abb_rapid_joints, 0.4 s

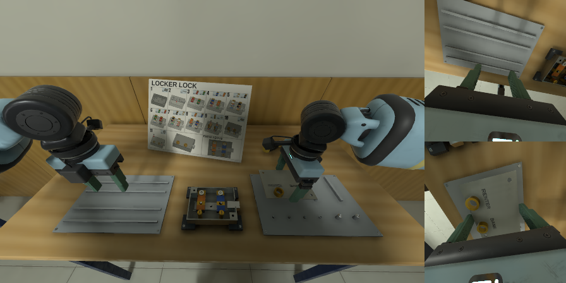R joints 130 50 -99 116 96 -87 -24, 457 -222 79, -1 0 -100, 100 -1 -1, 100. L joints 127 60 -85 125 100 -97 66, 411 261 126, 0 0 -100, 0 -100 0, 60. Torso joints 382. Base. Head 0 40. Camera 208 0 444, 77 0 -64, 0 -100 0
T_ROB_R: MoveAbsJ [129.9,50.0,-99.1,115.8,96.5,-86.6,-24.3], vmax, fine, tool0;
T_ROB_R: g_MoveTo 99.5;
T_ROB_L: MoveAbsJ [126.6,60.1,-85.4,124.8,99.8,-97.1,65.5], vmax, fine, tool0;
T_ROB_L: g_MoveTo 59.9;
Set_torso [381.8];
Set_base [0.0,0.0,0.0];
Set_head [0.1,40.0];

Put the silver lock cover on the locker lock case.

T_ROB_R: MoveAbsJ [129.3,34.8,-98.0,114.1,97.5,-84.6,-11.1], vmax, fine, tool0;
T_ROB_R: g_MoveTo 88.0;
T_ROB_L: MoveAbsJ [126.4,60.2,-85.5,124.9,99.7,-96.9,65.5], vmax, fine, tool0;
Set_torso [382.9];
Set_base [-0.1,-0.1,0.0];
